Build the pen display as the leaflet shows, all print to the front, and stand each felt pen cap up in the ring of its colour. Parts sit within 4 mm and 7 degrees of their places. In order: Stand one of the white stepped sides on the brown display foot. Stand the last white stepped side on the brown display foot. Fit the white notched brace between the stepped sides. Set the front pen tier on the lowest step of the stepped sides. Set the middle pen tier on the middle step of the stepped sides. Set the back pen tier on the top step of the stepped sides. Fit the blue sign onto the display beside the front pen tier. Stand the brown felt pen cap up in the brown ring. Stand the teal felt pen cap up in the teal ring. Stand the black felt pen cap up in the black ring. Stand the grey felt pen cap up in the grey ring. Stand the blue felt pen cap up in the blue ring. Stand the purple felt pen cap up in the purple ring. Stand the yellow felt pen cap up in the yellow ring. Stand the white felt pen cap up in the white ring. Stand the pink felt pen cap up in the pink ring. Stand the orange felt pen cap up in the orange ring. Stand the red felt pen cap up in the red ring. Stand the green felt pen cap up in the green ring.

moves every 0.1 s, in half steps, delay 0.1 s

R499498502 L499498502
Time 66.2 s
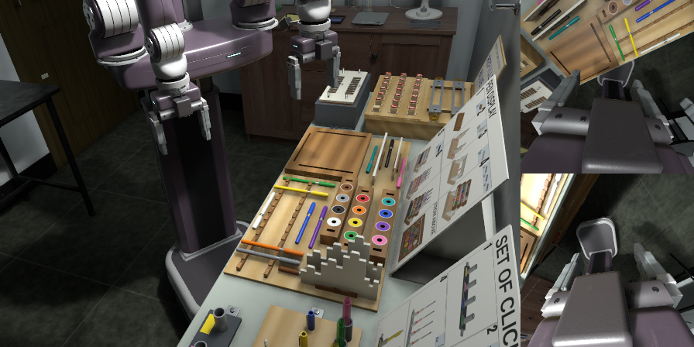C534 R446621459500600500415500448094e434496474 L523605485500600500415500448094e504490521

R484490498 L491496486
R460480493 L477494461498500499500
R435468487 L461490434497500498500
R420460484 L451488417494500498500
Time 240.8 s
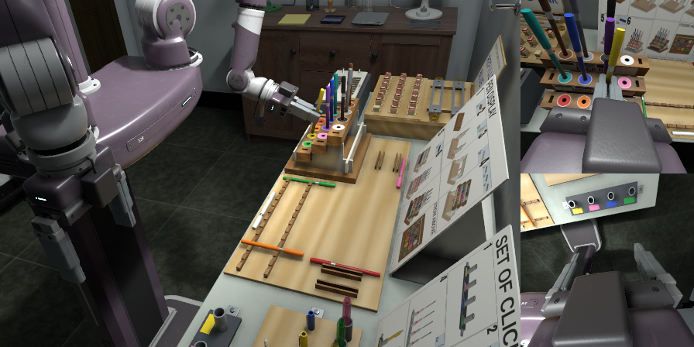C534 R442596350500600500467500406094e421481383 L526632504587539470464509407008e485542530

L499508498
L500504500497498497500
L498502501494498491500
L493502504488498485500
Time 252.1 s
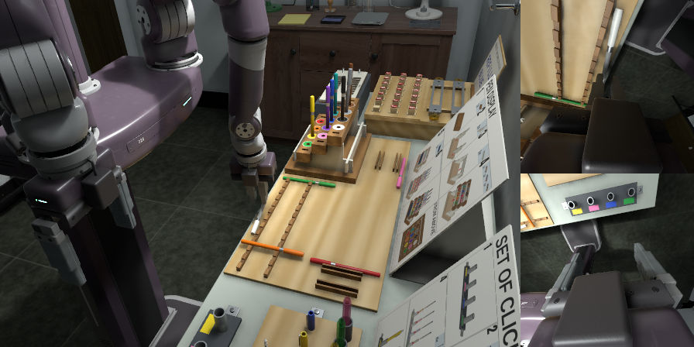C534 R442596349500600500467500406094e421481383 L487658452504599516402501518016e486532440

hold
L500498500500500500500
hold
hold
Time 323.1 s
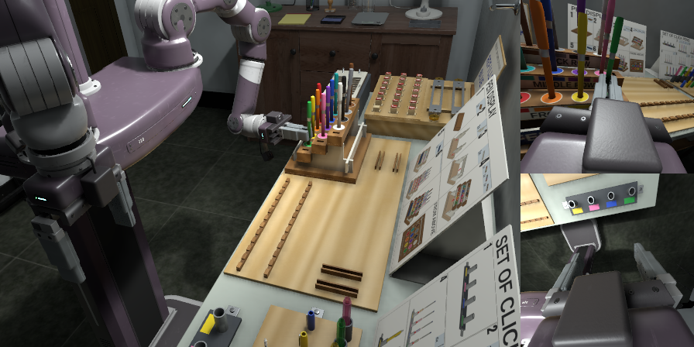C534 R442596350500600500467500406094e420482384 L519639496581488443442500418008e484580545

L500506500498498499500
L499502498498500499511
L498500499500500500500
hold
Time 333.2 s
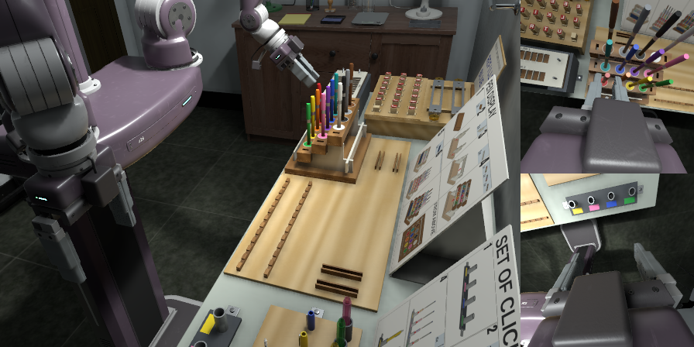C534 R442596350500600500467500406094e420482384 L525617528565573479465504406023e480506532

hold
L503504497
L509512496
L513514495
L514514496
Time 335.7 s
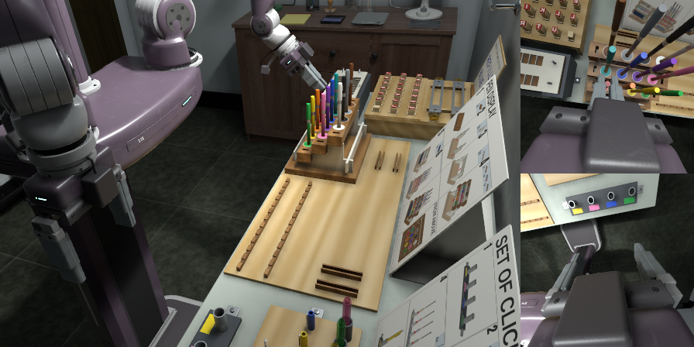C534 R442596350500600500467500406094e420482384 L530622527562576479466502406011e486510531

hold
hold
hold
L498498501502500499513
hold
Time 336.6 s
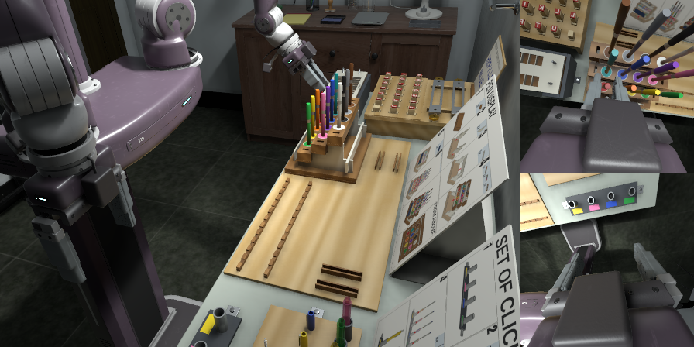C534 R442596350500600500467500406094e420482384 L531622527560577479466500406024e486509530

hold
hold
hold
hold
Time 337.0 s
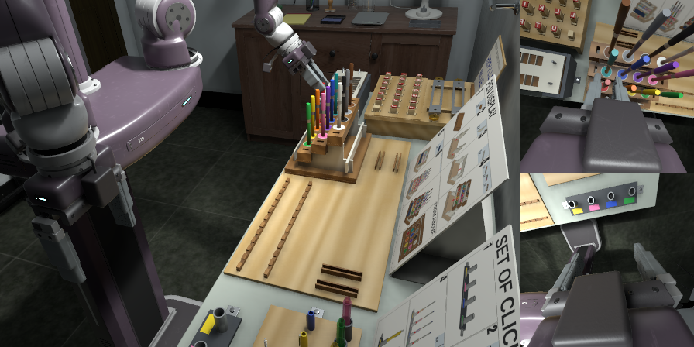C534 R442596350500600500467500406094e420482384 L531622527560577479466500406024e486509530

hold
hold
hold
L485480504498500499500
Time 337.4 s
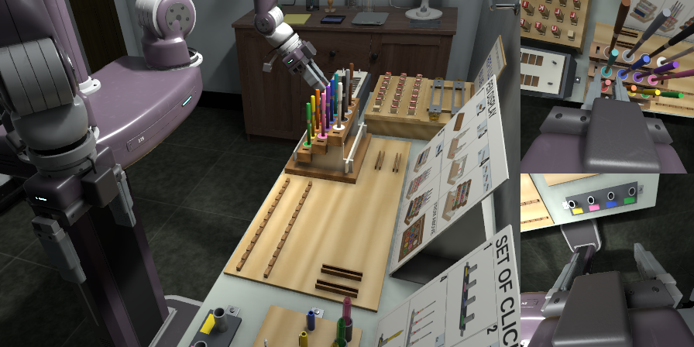C534 R442596350500600500467500406094e420482384 L531622527560577479466500406024e486509530

L467464509498496499500
L456472512501472498500
L448492507503444497500
L445512496500434492500
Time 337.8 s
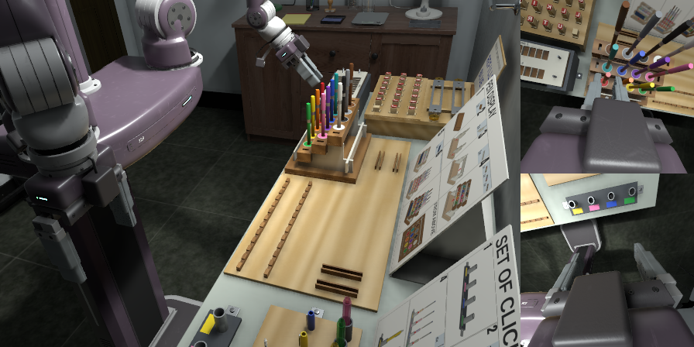C534 R442596350500600500467500406094e420482384 L526617529563576483474500404024e481505530

L447524487499440488500
L452526484501460489500
L461520483502480493500
L479512489
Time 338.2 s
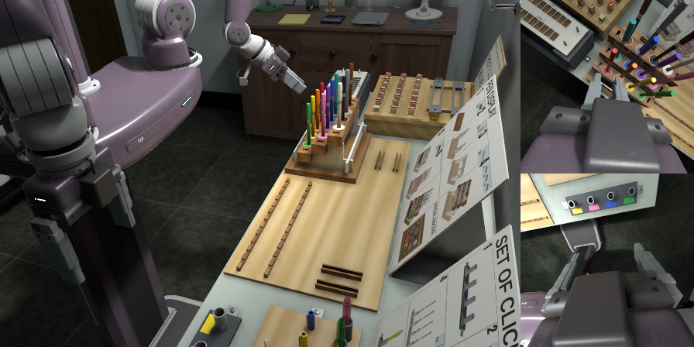C534 R442596350500600500467500406094e420482384 L515621527569572510514500401024e482511527

L493504496500498500500
L498500499
hold
hold
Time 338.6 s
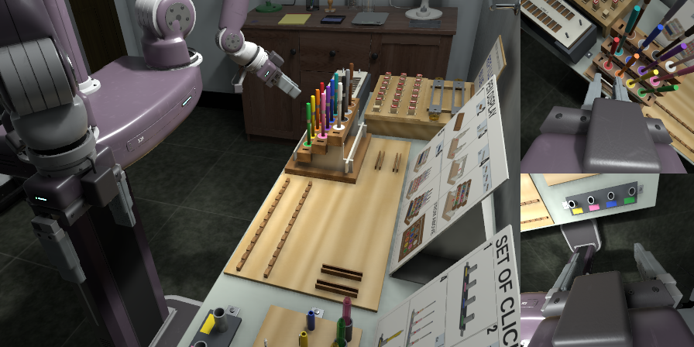C534 R442596350500600500467500406094e420482384 L512622525569571513518501402024e483514528

hold
hold
hold
hold
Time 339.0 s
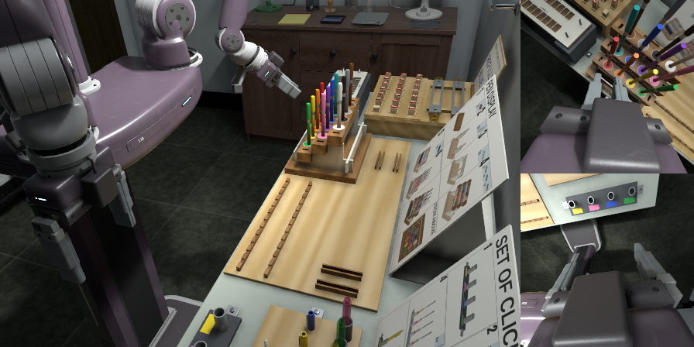C534 R442596350500600500467500406094e420482384 L512622525569571513518501402024e483514528

hold
hold
hold
hold
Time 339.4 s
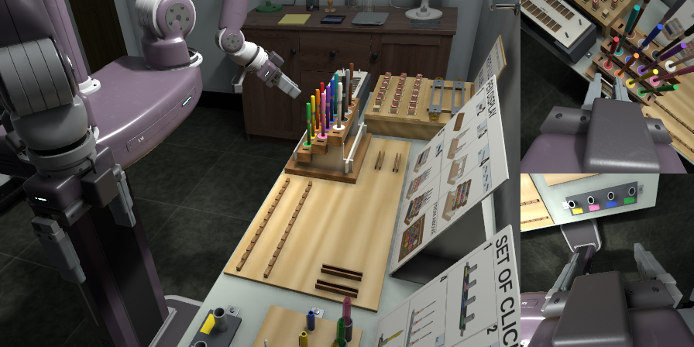C534 R442596350500600500467500406094e420482384 L512622525569571513517501402024e483514528

done
